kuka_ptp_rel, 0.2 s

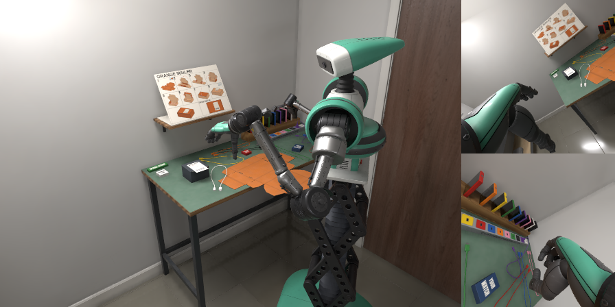R joints -4 35 25 108 -19 -92 37, 331 -638 1098, -22 -42 -88, 39 -87 31, 8, tips 18 30 106, 18 64 108, 6 44 74, -10 40 66, -21 39 59. L joints 1 52 40 128 84 -90 -7, 370 342 1287, 24 -13 -96, -84 46 -27, 96, tips 15 12 123, 21 -106 124, 4 -106 125, -13 -107 122, -28 -104 102. Torso joints 431. Base. Camera -86 1332 1763, 37 -83 -42, -92 -38 -4

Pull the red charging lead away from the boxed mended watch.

R: PTP_REL {A1 -5.78, A2 -8.58, A3 8.99, A4 4.71, A5 1.59, A6 4.14, A7 6.81}
R: GRIP(8.6)
L: PTP_REL {A1 0.00, A2 0.00, A3 -0.02, A4 -0.09, A5 0.00, A6 0.02, A7 -0.07}
